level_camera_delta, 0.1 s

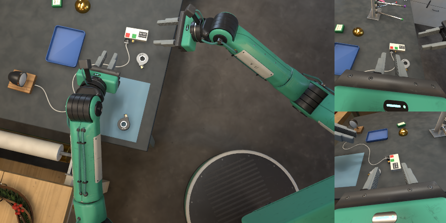R -24 966 418, -87 47 15, 17 -1 99, 56. L -173 934 330, 20 51 84, 97 0 -23, 22. Camera 1933, 0 98 17, 100 0 0

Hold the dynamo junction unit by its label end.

R515482492500500500500 L500500500
